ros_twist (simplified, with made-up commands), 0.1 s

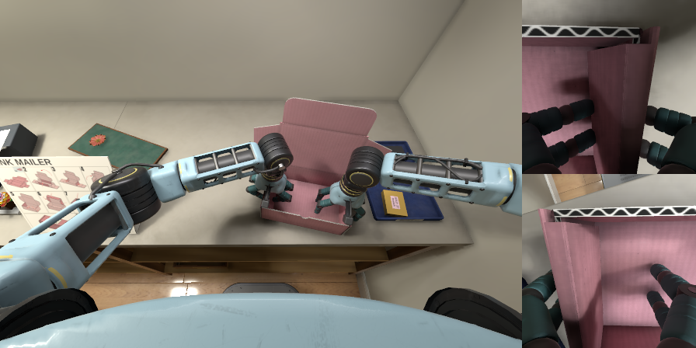R 364 -231 18, -1 -4 -100, 23 97 -4, 94, tips 19 -54 131, 19 55 131, -19 56 131, -19 -54 131. L 412 -28 11, 1 3 -100, 23 97 3, 22, tips 19 18 107, 19 -20 108, -19 -20 108, -19 18 107. Base. Head 0 58. Camera 118 -4 606, 53 0 -85, 0 -100 0

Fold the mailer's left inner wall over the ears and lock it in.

right_twist: {linear: {x: 0.013, y: 0.010, z: 0.043}, angular: {x: 0.24, y: -0.05, z: 0.00}}
right_gripper: {position: 0.095}
right_thumb: {thumb_x: 0.000, thumb_y: 0.000, thumb_z: 0.000}
right_index: {index_x: 0.000, index_y: 0.000, index_z: 0.000}
right_middle: {middle_x: 0.000, middle_y: 0.000, middle_z: 0.000}
right_ring: {ring_x: 0.000, ring_y: 0.000, ring_z: 0.000}
left_twist: {linear: {x: -0.004, y: -0.007, z: 0.002}, angular: {x: 0.00, y: 0.00, z: 0.00}}
left_gripper: {position: 0.006}
left_thumb: {thumb_x: 0.000, thumb_y: 0.000, thumb_z: 0.000}
left_index: {index_x: 0.000, index_y: 0.000, index_z: 0.000}
left_middle: {middle_x: 0.000, middle_y: 0.000, middle_z: 0.000}
left_ring: {ring_x: 0.000, ring_y: 0.000, ring_z: 0.000}
cmd_vel: {linear: {x: 0.000, y: 0.000}, angular: {z: 0.00}}
head: {pan: 0.00, tilt: 0.00}
